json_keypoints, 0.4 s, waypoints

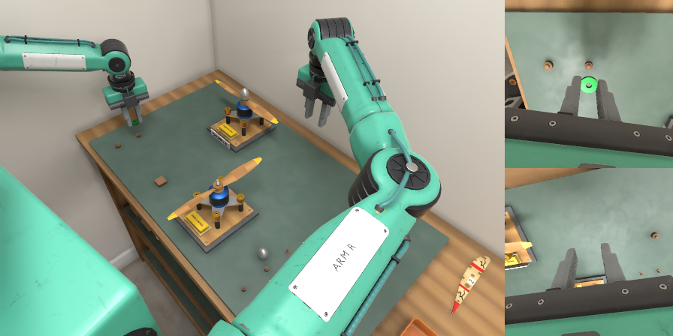R 741 -28 216, 0 -1 -100, -19 -98 1, 33. L 542 461 83, 0 0 -100, 94 -35 0, 21. Base. Camera 109 -305 769, 54 40 -74, 61 -79 1
{"right": {"points": [741.4, -27.0, 335.7, 746.2, -1.7, 215.6, 736.4, -54.0, 215.9]}, "left": {"points": [542.1, 461.0, 203.4, 561.4, 453.7, 83.4, 522.7, 468.0, 83.4]}, "base": [0.0, 0.0, 0.000]}

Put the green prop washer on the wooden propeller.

{"right": {"points": [741.5, -27.4, 335.6, 746.5, -1.9, 215.4, 736.6, -54.3, 215.7]}, "left": {"points": [529.4, 374.2, 285.0, 538.4, 370.6, 165.0, 519.5, 377.6, 165.1]}, "base": [0.0, -0.1, 0.000]}
